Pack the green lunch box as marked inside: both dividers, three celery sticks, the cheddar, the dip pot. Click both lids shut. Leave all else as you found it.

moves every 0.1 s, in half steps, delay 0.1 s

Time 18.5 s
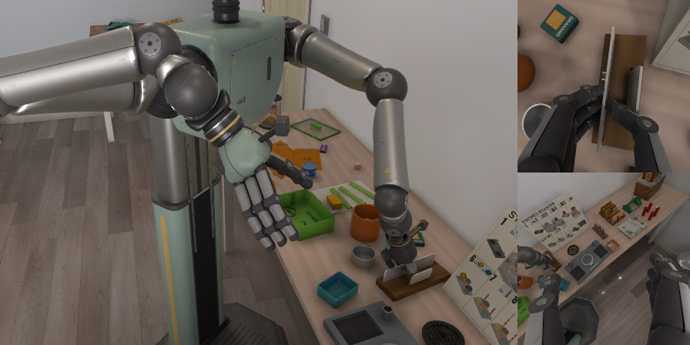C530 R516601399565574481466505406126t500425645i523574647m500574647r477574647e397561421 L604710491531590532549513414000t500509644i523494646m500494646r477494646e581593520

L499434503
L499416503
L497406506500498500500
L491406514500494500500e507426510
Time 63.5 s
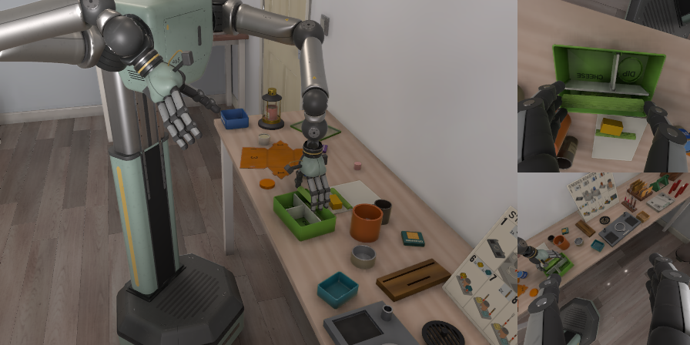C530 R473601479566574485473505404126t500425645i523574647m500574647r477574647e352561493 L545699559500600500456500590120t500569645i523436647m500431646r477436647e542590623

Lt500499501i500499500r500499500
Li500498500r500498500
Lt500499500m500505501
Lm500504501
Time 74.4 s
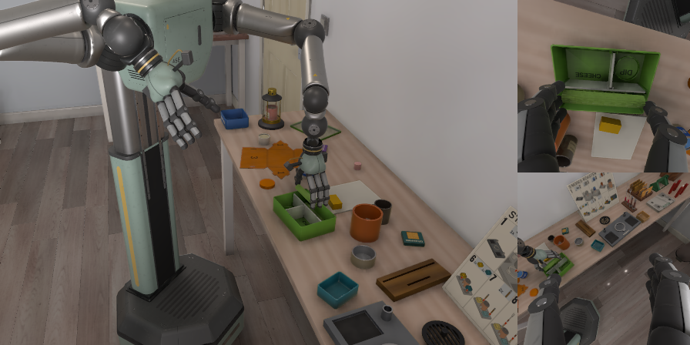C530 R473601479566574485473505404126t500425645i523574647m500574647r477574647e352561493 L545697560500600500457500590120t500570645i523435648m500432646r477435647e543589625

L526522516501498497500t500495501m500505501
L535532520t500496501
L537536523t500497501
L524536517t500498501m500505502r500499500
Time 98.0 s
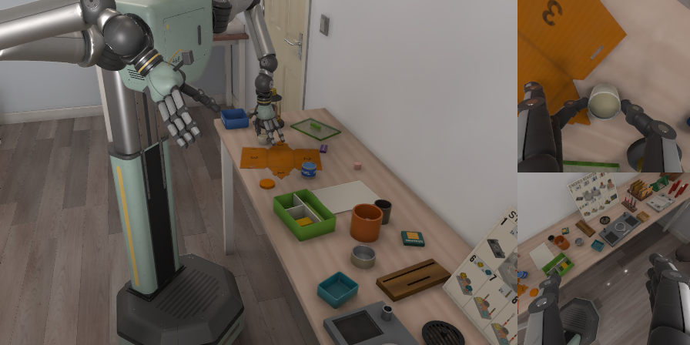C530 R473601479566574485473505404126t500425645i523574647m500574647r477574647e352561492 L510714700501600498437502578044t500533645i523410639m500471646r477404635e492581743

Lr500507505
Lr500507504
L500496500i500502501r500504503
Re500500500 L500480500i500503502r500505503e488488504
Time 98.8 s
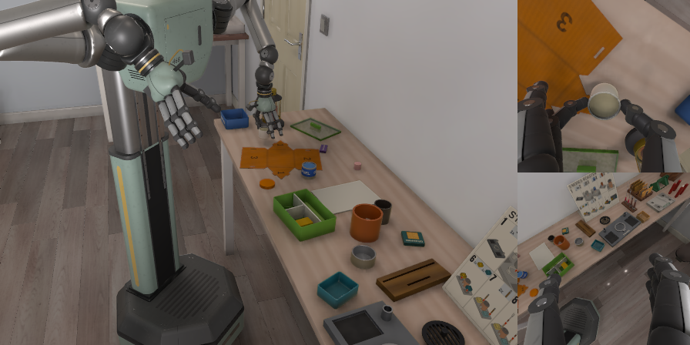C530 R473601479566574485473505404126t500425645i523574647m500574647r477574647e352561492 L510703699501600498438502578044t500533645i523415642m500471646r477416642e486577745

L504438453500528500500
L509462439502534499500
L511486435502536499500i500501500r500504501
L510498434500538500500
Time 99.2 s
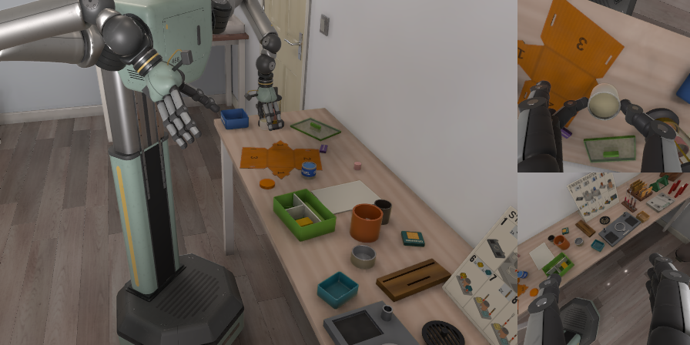C530 R473601479566574485473505404126t500425645i523574647m500574647r477574647e352561492 L512691686502600498459502591044t500533645i523418644m500471646r477420644e489576744

L509500435498538501500
L507498435500536500500i500502501
L507498435500536500500
L509498435500538500500
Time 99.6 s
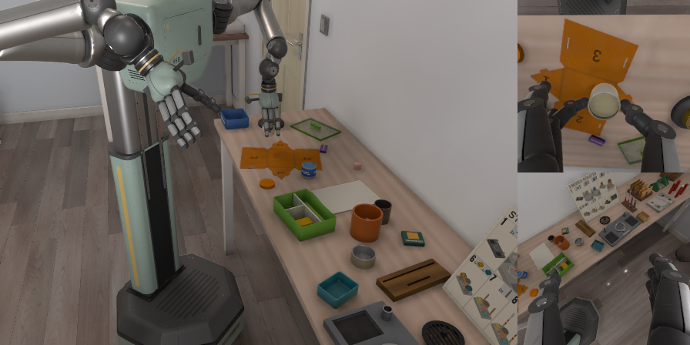C530 R473601479566574485473505404126t500425645i523574647m500574647r477574647e352561492 L514692674501600498483502598044t500533645i523418644m500471646r477423645e502581739

L508498437500536500500
L509498435500538500500
L507500435500538500500
L508500437500536500500e567520438
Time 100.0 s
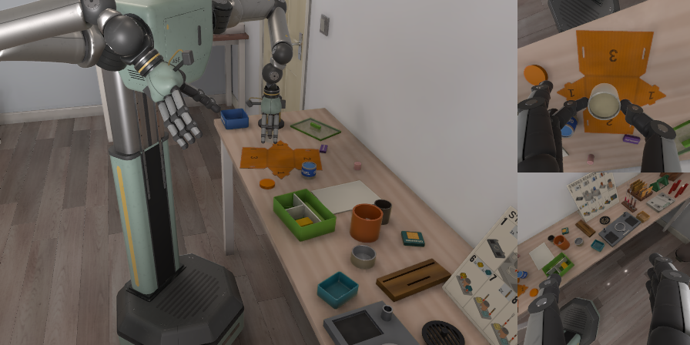C530 R473601479566574485473505404126t500425645i523574647m500574647r477574647e352561492 L517692659500600498512502599044t500533645i523420645m500471646r477423645e518588729

L507498435500536500500e567512433
L509498435499538498500e560510430
L507500435500538500500
L510498436500536500500
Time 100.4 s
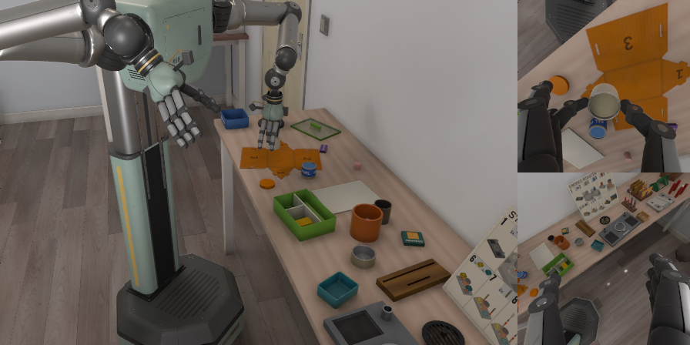C530 R473601479566574485473505404126t500425645i523574647m500574647r477574647e352561493 L519692645499600498539502592044t500533645i523420645m500471646r477423645e532592714

L510498436500536500500
L508498437500538500500
L507498435500538500500
L509498435499536498500e532498427
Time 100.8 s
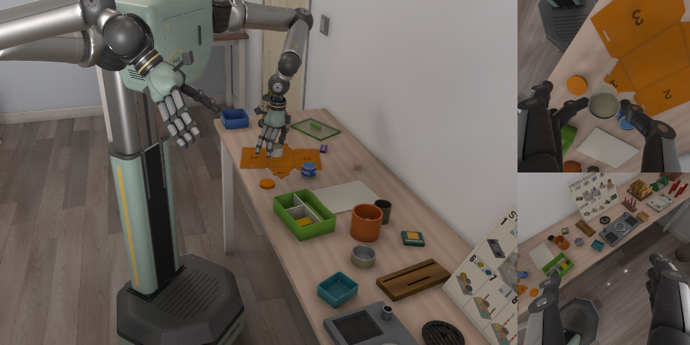C530 R473601479566574485472505404126t500425645i523574647m500574647r477574647e352561493 L521692628498600499566502575044t500533645i523420645m500471646r477423645e543595694

L509498435497536499500e526492425
L508498437500538500500e524492429
L508498437500538500500e520488426
L509498439500536500500e517478425
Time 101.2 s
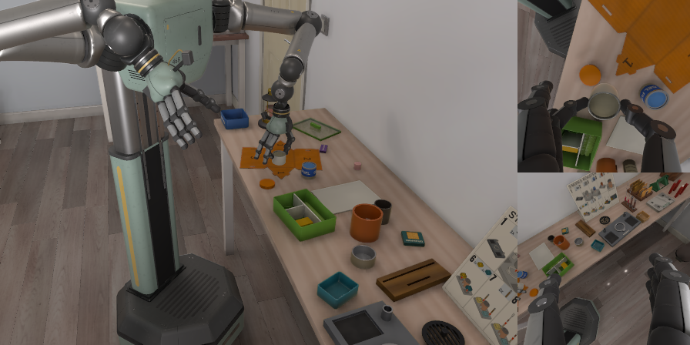C530 R473601479566574485472505404126t500425645i523574647m500574647r477574647e352561493 L523692615498600499583502556044t500533645i523420645m500471646r477423645e548594681

L508500437500536500500e513484425
L510498436497536499500e506494434
L510498438497536499500
L510498436500538500500
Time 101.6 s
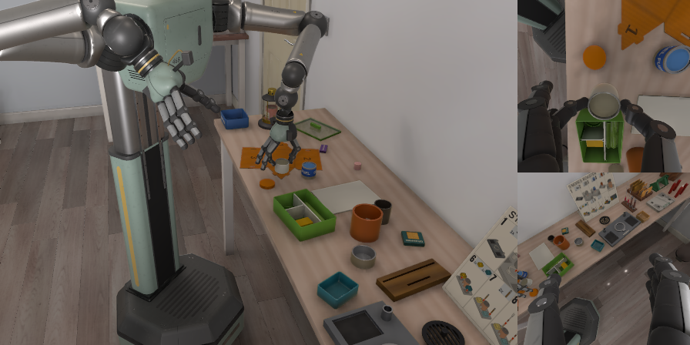C530 R473601479566574485472505404126t500425645i523574647m500574647r477574647e352561493 L525692601498600499595502531044t500533645i523420645m500471646r477423645e551591666

L508498437500538500500
L508498437499536498500
L508498437499536498500
L510498436500536500500
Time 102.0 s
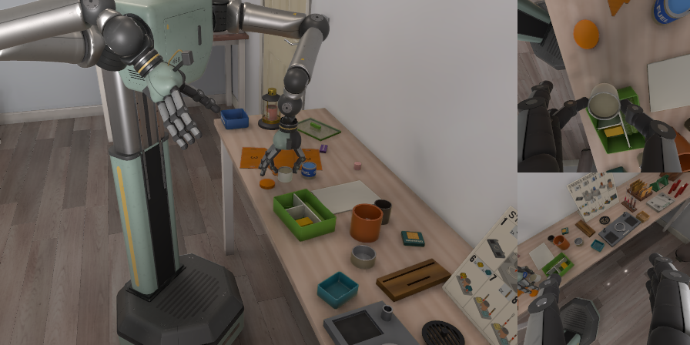C530 R473601479566574485472505404126t500425645i523574647m500574647r477574647e352561493 L528692586498600500600502503044t500533645i523420645m500471646r477423645e550590651

L509500439498536501500
L509506443497534499500
L508510451499530498500
L504518464500522500500
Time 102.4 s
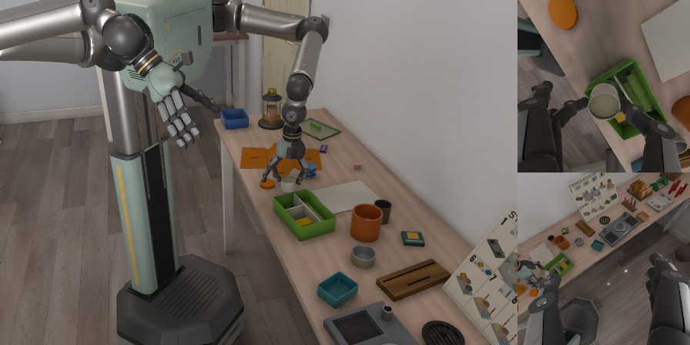C530 R473601479566574485472505404126t500425645i523574647m500574647r477574647e352561493 L530693572498600500597502476044t500533645i523420645m500471646r477423645e548590638

L501522481500512500500
L502514495
L500504500497502499500e498496492
L499498503e500494496
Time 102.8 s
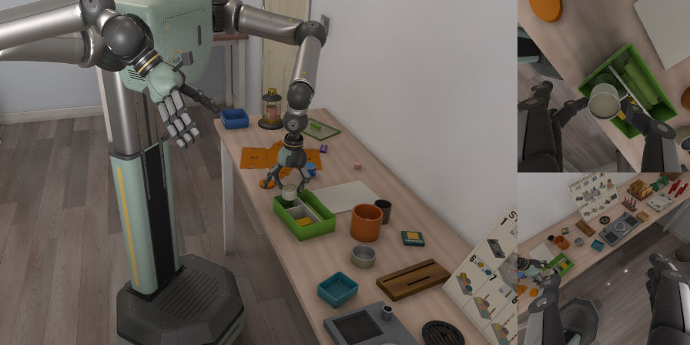C530 R473601479566574485473505404126t500425645i523574647m500574647r477574647e352561493 L531697568498600501595502468044t500533645i523420645m500471646r477423645e546591632

L497496504500500500500
L499498503
hold
L500502504
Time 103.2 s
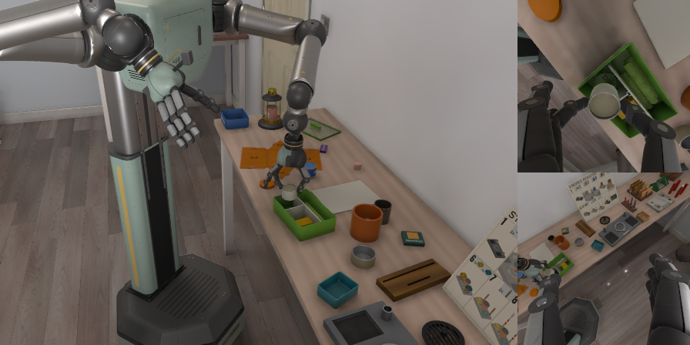C530 R473601479566574485473505404126t500425645i523574647m500574647r477574647e352561493 L530696568498600501595502468044t500533645i523420645m500471646r477423645e546590631

L500512504
L501526506498500501500
L500536504
L499540503
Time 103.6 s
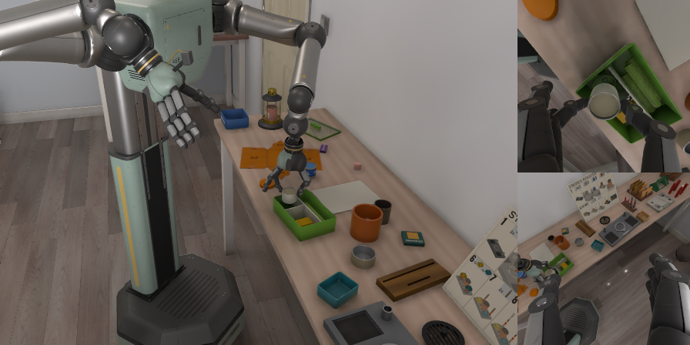C530 R473601479566574485473505404126t500425645i523574647m500574647r477574647e352561493 L531701568497600500595503467044t500533645i523420645m500471646r477423645e545592631

L498536501
L499530503
L500522504
L499518503
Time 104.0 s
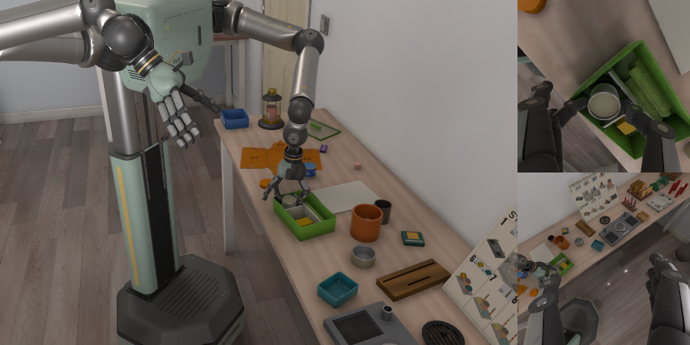C530 R473601479566574485473505404126t500425645i523574647m500574647r477574647e352561493 L531709568497600500594503467044t500533645i523420645m500471646r477423645e544598630

hold
hold
hold
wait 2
L500500504
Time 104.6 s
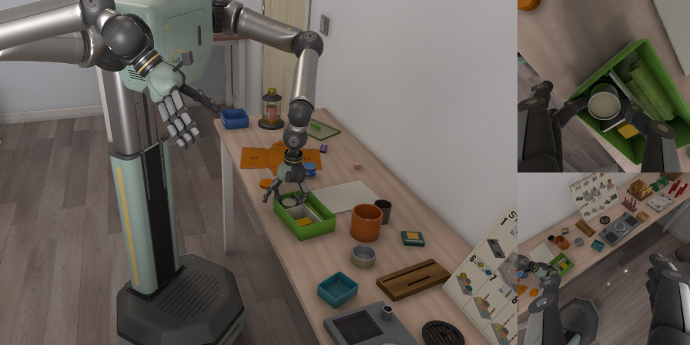C530 R473601479566574485473505404126t500425645i523574647m500574647r477574647e352561493 L531710568497600500595503467044t500533645i523420645m500471646r477423645e544599630

L499500507
hold
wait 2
L499498503t500497499m500505499
Lt500501500m500501500
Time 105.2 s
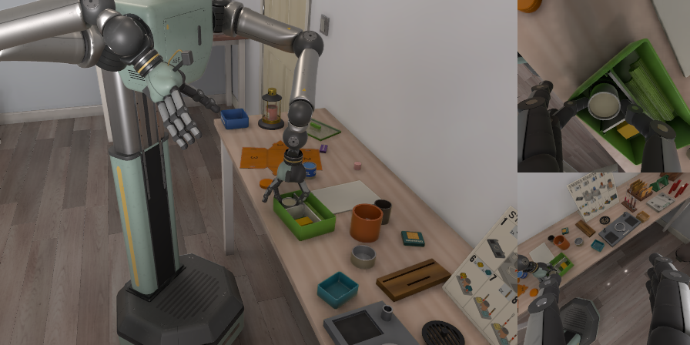C530 R473601479566574485473505404126t500425645i523574647m500574647r477574647e352561493 L531710569497600500595503467044t500533645i523420645m500471646r477423645e544599630

L500496504m500499500
Lt500501500
L499496503t500501500m500499500
L498494501t500501500i500499499m500499500r500498499
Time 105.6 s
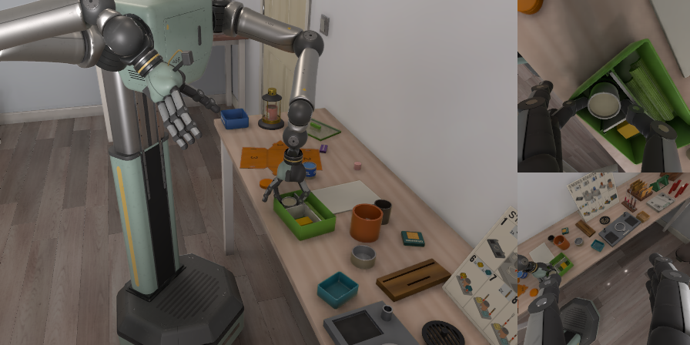C530 R473601479566574485473505404126t500425645i523574647m500574647r477574647e352561493 L531710569497600500595503467047t500534645i523420645m500469646r477423645e544599631

L500484500t500503500i500497499m500497500r500497499
L501476502t500502500i500494497r500493497
L499474503i500487492r500485492
L498476501i500486490r500484490
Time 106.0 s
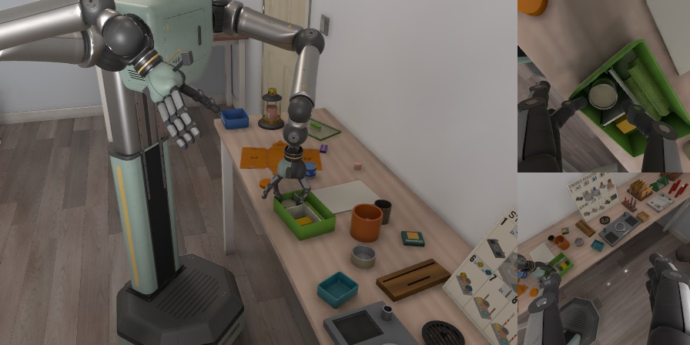C530 R473601479566574485473505404126t500425645i523574647m500574647r477574647e352561493 L531707569498600500595502468051t500536645i523416643m500467646r477418643e544597631

L499484503i500486490r500484490
L499494503i500489492r500489492
Lr500493495
Li500497497
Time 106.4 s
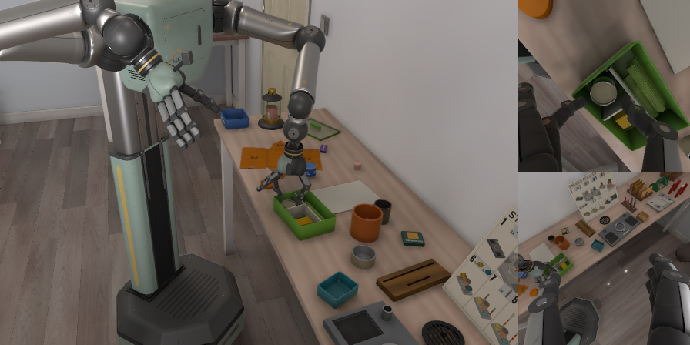C530 R473601479566574485473505404126t500425645i523574647m500574647r477574647e352561493 L531704569497600500595502467052t500536645i523399630m500466646r477400632e545596632

L499496503t500501500i500499499m500498500r500497497
L497480504t500505500i500498498m500494500
L496460509t500508500i500496496m500491500
L488446529t500510500m500490500r500497497
L479442554e518462543
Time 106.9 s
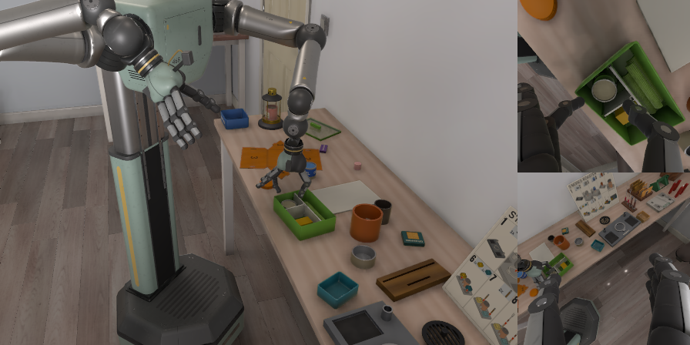C530 R473601479566574485473505404126t500425645i523574647m500574647r477574647e352561493 L530698570498600500595502467063t500541645i523400631m500460647r477400632e547591635

L471460578500502500500
L463484596
L459498603500502500500
L460500600502504499500
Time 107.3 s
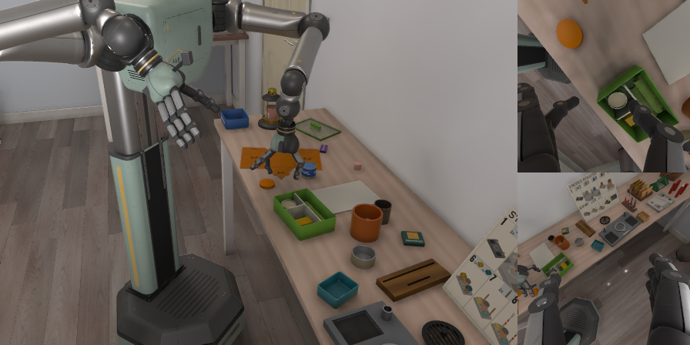C530 R473601479566574485473505404126t500425645i523574647m500574647r477574647e352561493 L524692585498600500594502467073t500546645i523400632m500455646r477400632e550588646

L458504601
L459510598501502502500e500508568
L468534578e496518549
L479556554
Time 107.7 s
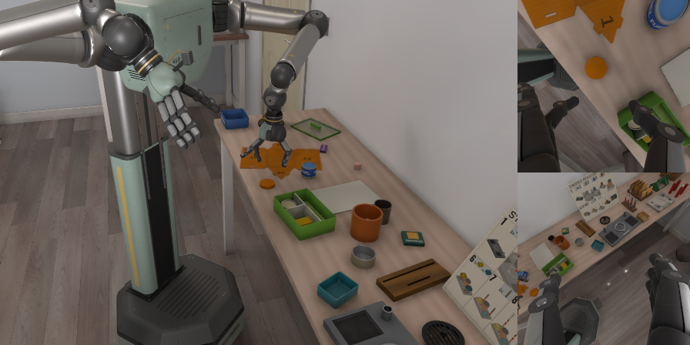C530 R473601479566574485473505404126t500425645i523574647m500574647r477574647e352561493 L515693606498600500594502465074t500546645i523400632m500455646r477400631e551589662

L488556529
L497542511
L501522502
L498506501
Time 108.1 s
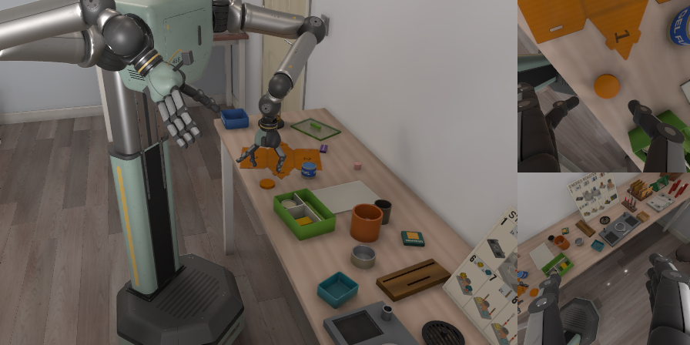C530 R473601479566574485473505404126t500425645i523574647m500574647r477574647e352561493 L512704614498600501593502465074t500546645i523400632m500455646r477400631e550596667

hold
hold
L502516504
L505538502
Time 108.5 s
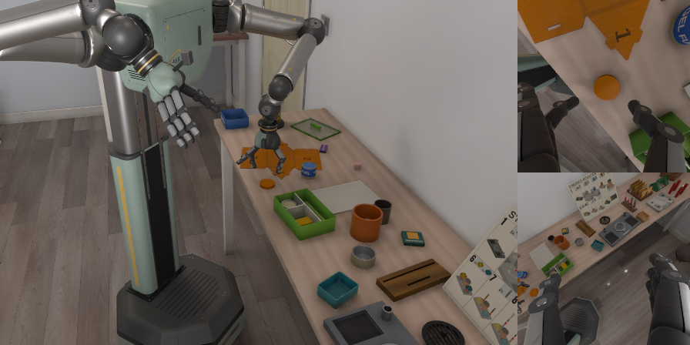C530 R473601479566574485473505404126t500425645i523574647m500574647r477574647e352561493 L512705614498600501593502465074t500546645i523400632m500455646r477400631e550597667

L506550503502502499500
L506552503
L502544504
L499532503
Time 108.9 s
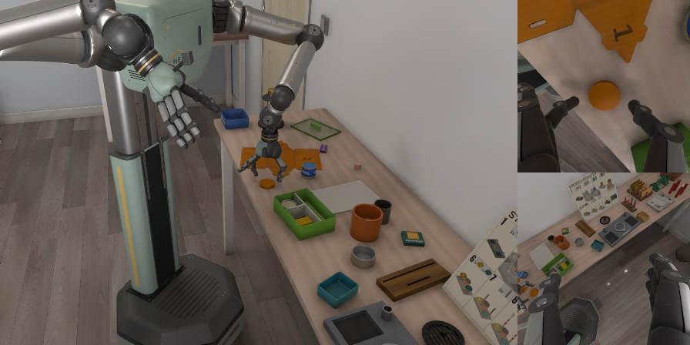C530 R473601479566574485473505404126t500425645i523574647m500574647r477574647e352561493 L514716614498600502593503464074t500547645i523400632m500455646r477400631e548604665

L499516503
hold
hold
Lt500499500i500497498m500502500r500497498
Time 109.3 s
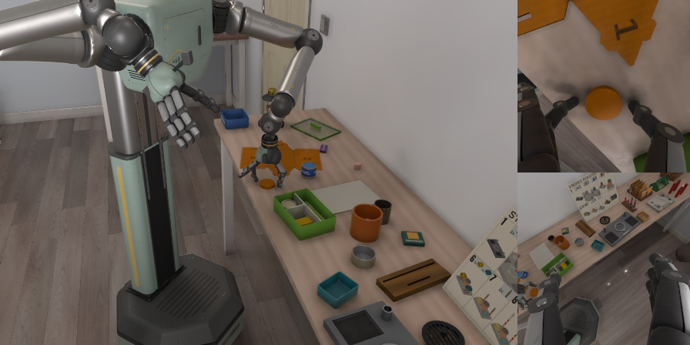C530 R473601479566574485473505404126t500425645i523574647m500574647r477574647e352561493 L514719614498600502593502464074t500547645i523400632m500455646r477400631e548605665

Lt500495500m500505500
Lt500492500m500509500
Lt500489500m500511500
Lt500489500m500511500
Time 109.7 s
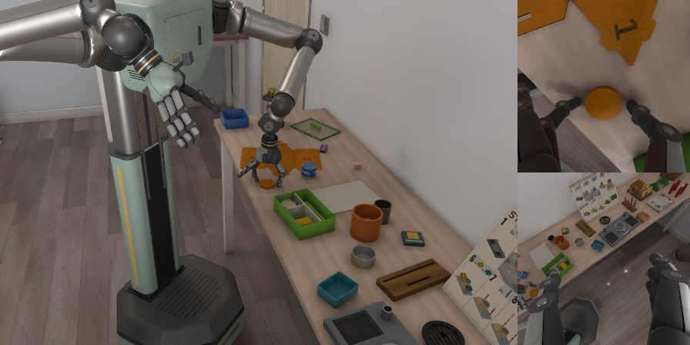C530 R473601479566574485473505404126t500425645i523574647m500574647r477574647e352561493 L514719614498600502593502464061t500541645i523398629m500462646r477398629e548605665

Lt500498500m500503500
Lt500497499i500504504m500505499r500504504
Lt500496499i500506505m500506499r500506505
Li500506505r500506505
hold
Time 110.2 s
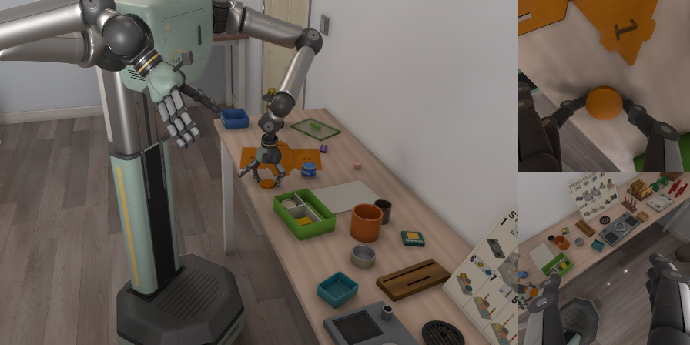C530 R473601479566574485473505404126t500425645i523574647m500574647r477574647e352561493 L514719614498600502593502464053t500537645i523401633m500466646r477401633e548605665

Li500504503r500504503
Li500504503r500505503
Li500504503
L499496503i500503502r500503502
L499480503
L499458503
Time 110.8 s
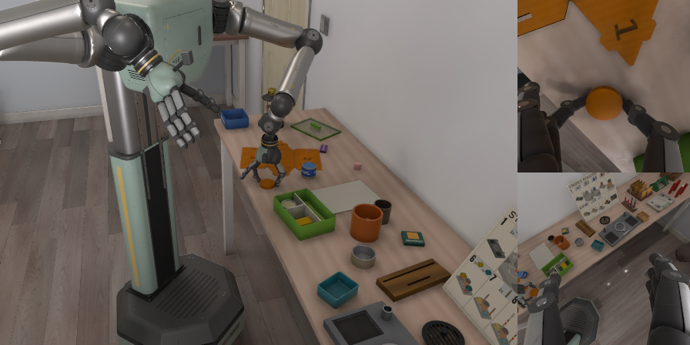C530 R473601479566574485473505404126t500425645i523574647m500574647r477574647e352561493 L514719614498600502593502464053t500537645i523407637m500466646r477408637e548605665

L499432503e510458506
L500412500e513442502
L506404486502500499500e510440485
L511410465505500497500e509444457
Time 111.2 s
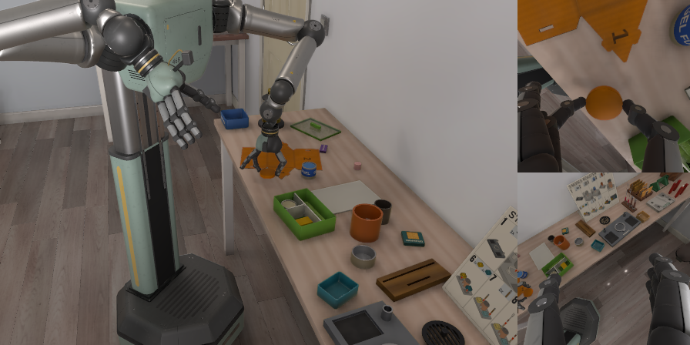C530 R473601479566574485473505404126t500425645i523574647m500574647r477574647e352561493 L514703613498600501593502464053t500537645i523408638m500466646r477408638e550593666

L520440435510498497500e503460415
L528474411513498495500e494464377
L534490396515498494500e483464360
L532498397515498494500e472478368
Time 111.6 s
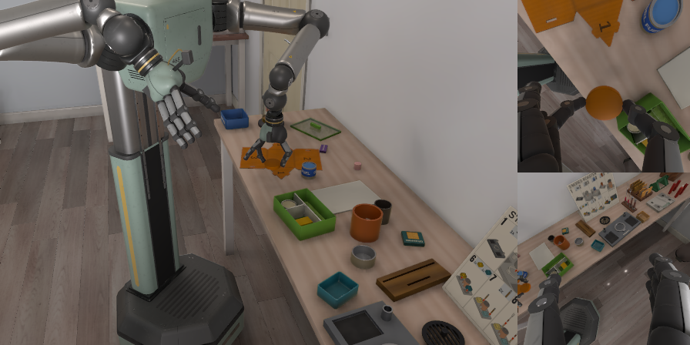C530 R473601479566574485472505404126t500425645i523574647m500574647r477574647e352561493 L519692597501600509594502465053t500537645i523408638m500466646r477408638e549584643

L532500397515500494500e458478368
L532502402513500495500e449484378
L530508410511498494500e445500391
L524520424511498494500e438508399
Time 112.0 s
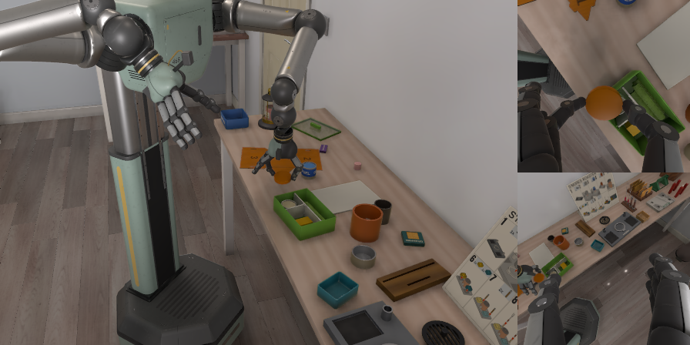C530 R473601479566574485472505404126t500425645i523574647m500574647r477574647e352560493 L527692575504598521594503466053t500537645i523408638m500466646r477409638e539582616

L516528449507500496500e447512429
L509530475e470516459
L504518495499500498500e488512486
Le498510496
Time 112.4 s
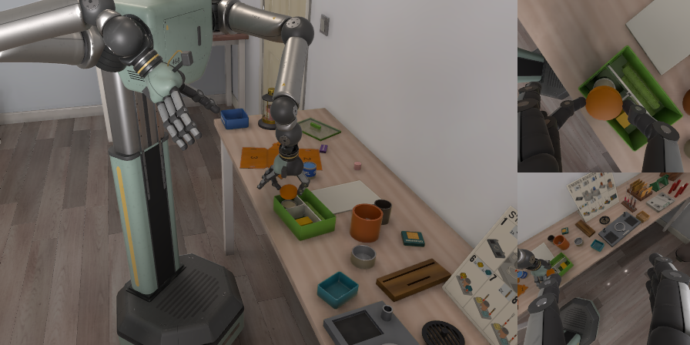C530 R473601479566574485473505404126t500425645i523574647m500574647r477574647e352561493 L530698565506596526594503467053t500537645i523408638m500466646r477409638e532584606

hold
hold
L499512507
L499524512502500499500
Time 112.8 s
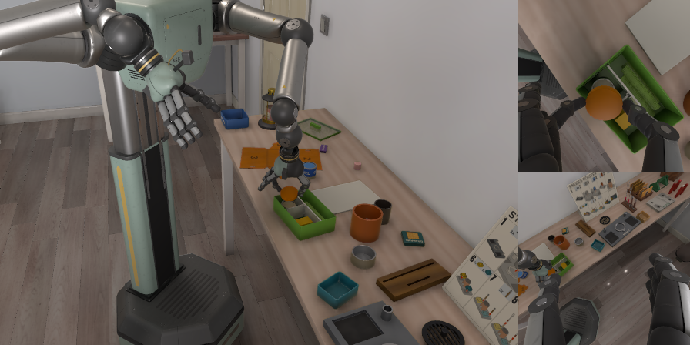C530 R473601479566574485473505404126t500425645i523574647m500574647r477574647e352561493 L530698565507597525594502467053t500537645i523408638m500466646r477409638e532585606

L498532514
L499534512
L498532510
L498522505
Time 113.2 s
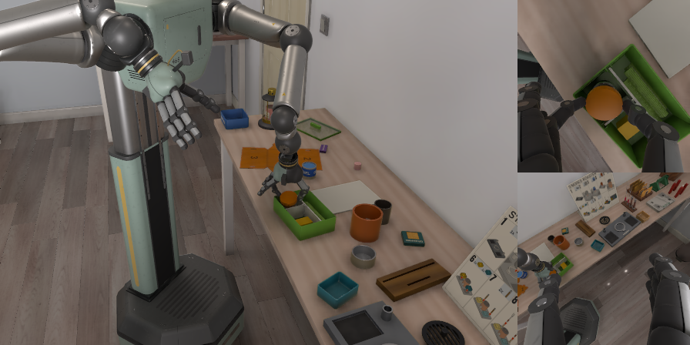C530 R473601479566574485473505404126t500425645i523574647m500574647r477574647e352561493 L530706567507596526594502467053t500537645i523408638m500466646r477409638e531590606

L500512504
L501504506
L502500508
L501500506
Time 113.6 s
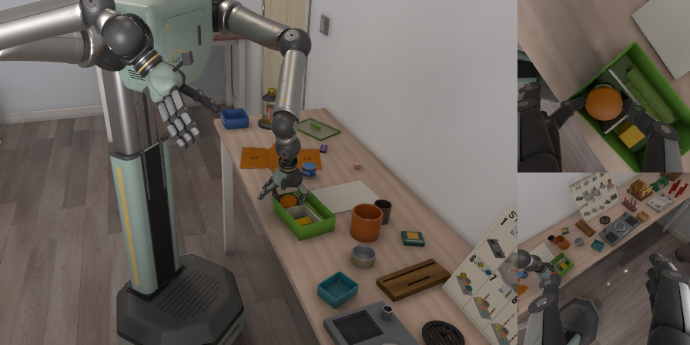C530 R473601479566574485473505404126t500425645i523574647m500574647r477574647e352561493 L530708568507596526594502467053t500537645i523408638m500466646r477409638e531592606

L500500504497500499500
L500500504496500500500
hold
hold
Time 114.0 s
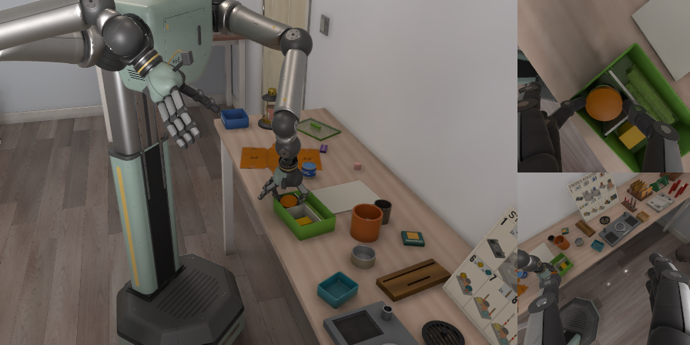C530 R473601479566574485473505404126t500425645i523574647m500574647r477574647e352561493 L530709569507597524594502466053t500537645i523408638m500466646r477409638e532591607

hold
Lt500499500m500503500
Lt500501500m500501500
L500498504m500499500
L500496504
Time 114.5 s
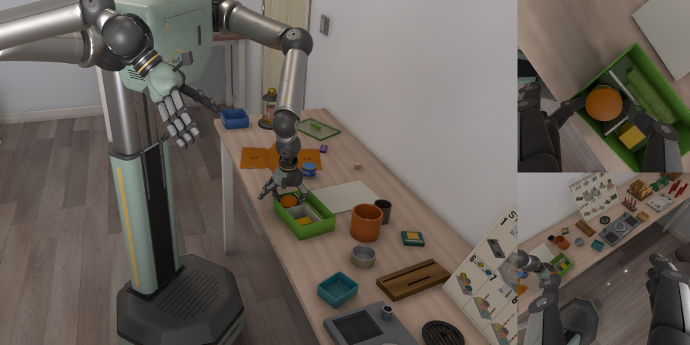C530 R473601479566574485473505404126t500425645i523574647m500574647r477574647e352561493 L530709569507597524594502466053t500537645i523408638m500466646r477409638e532591607

Lt500502500m500498500
L499494503m500498500
L499488503t500503500m500498500
L499482503t500503500m500498500
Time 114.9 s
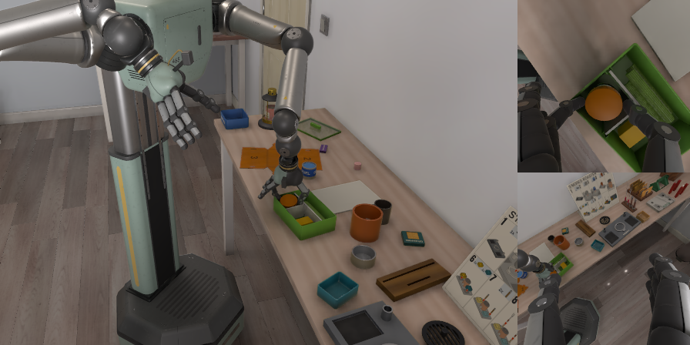C530 R473601479566574485473505404126t500425645i523574647m500574647r477574647e352561493 L530708569507597524594502466057t500538645i523408638m500464646r477409638e532591608

L498480501t500502500m500499500
L498482501t500501500i500498499m500499500r500498499
L499488503i500494495r500494495
Li500492494m500499500r500492494
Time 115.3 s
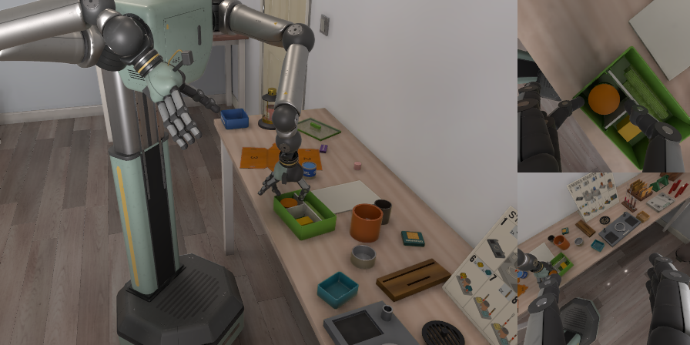C530 R473601479566574485473505404126t500425645i523574647m500574647r477574647e352561493 L530704569507597524594502467060t500540645i523407637m500463646r477407637e533588608

Li500492494r500492494
Lr500494495
Lt500498500i500497497m500502500r500496497
Lt500495500m500505500
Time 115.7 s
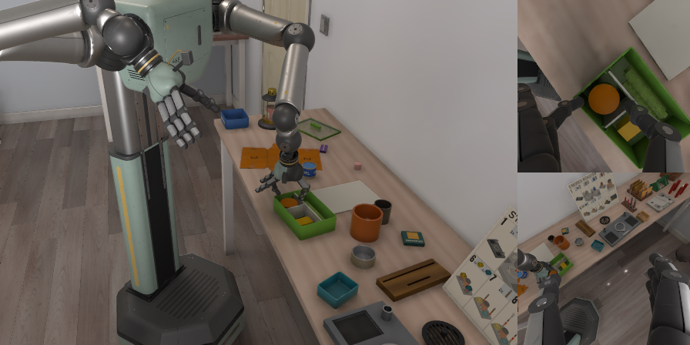C530 R473601479566574485473505404126t500425645i523574647m500574647r477574647e352561493 L530704569507597524594502467060t500540645i523399631m500463646r477400631e533588608

hold
Lt500495500m500505500
Lt500495500m500505500
Lt500495500m500505500
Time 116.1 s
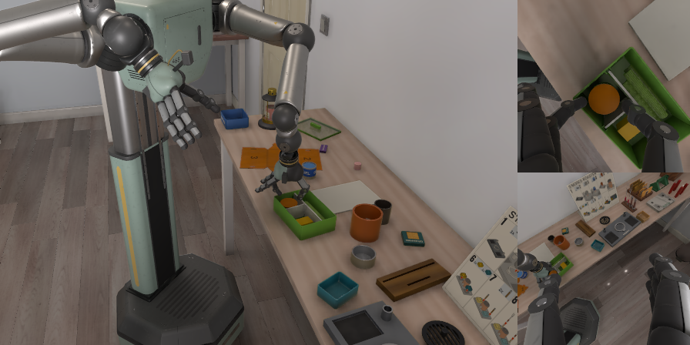C530 R473601479566574485473505404126t500425645i523574647m500574647r477574647e352561493 L530704569507597524594502467051t500536645i523401633m500467646r477398630e533588608

Lt500495500m500505500
Lt500495500m500505500
Lt500495500m500505500
Lt500495500m500505500
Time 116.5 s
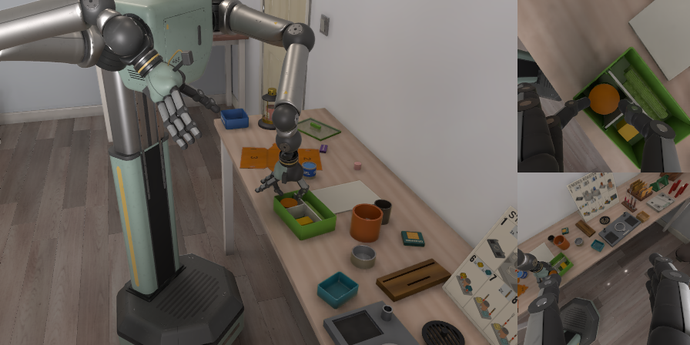C530 R473601479566574485473505404126t500425645i523574647m500574647r477574647e352561493 L530704569507597524594502467040t500530645i523401633m500473646r477398630e533588608

Lt500495500m500505500
Lt500495500m500505500
Lt500495500m500505500
Lt500495500m500505500
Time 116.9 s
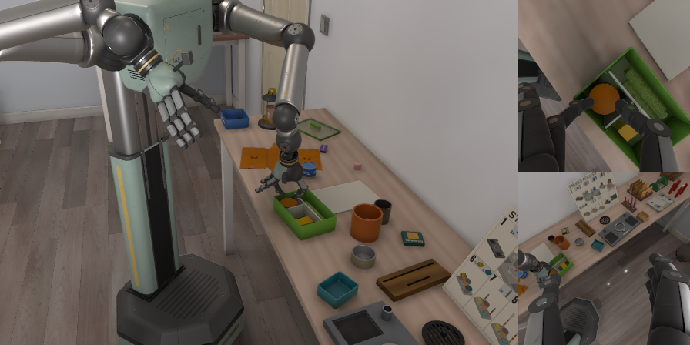C530 R473601479566574485473505404126t500425645i523574647m500574647r477574647e352561493 L530704569507597524594502467028t500525645i523401633m500479646r477398630e533588608

Lt500495500m500505500
Lt500495500m500505500
Lt500495500m500505500
Lt500495500m500505500
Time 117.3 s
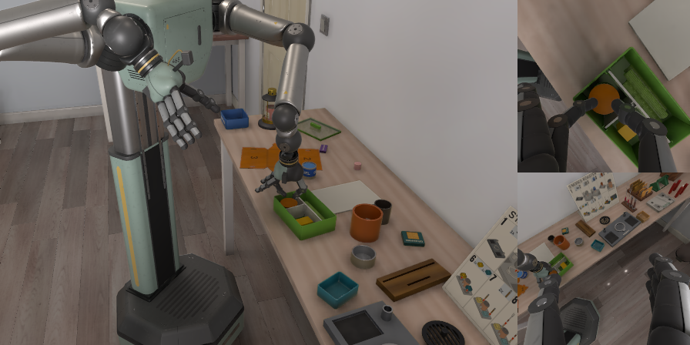C530 R473601479566574485473505404126t500425645i523574647m500574647r477574647e352561493 L530704569507597524594502467018t500520645i523401633m500484647r477398630e533588608

Lt500495500m500505500
Lt500495500m500505500
Lt500495500m500505500
Lt500495500m500505500
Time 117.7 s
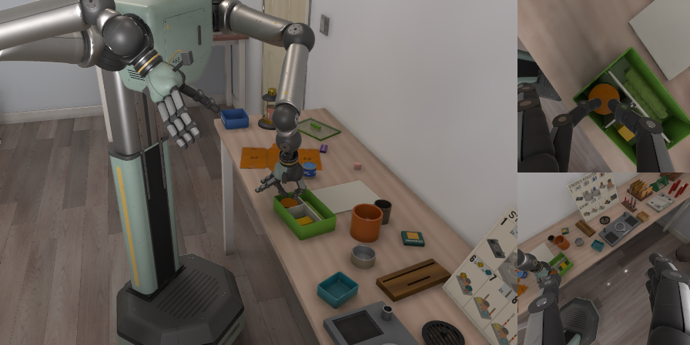C530 R473601479566574485473505404126t500425645i523574647m500574647r477574647e352561493 L530704569507597524594502467007t500515645i523401633m500490647r477398630e533588608

Lt500495500m500505500
Lt500495500m500504500
L499498503498500501500t500495500m500503500
L499500503496500502500t500499500r500499499
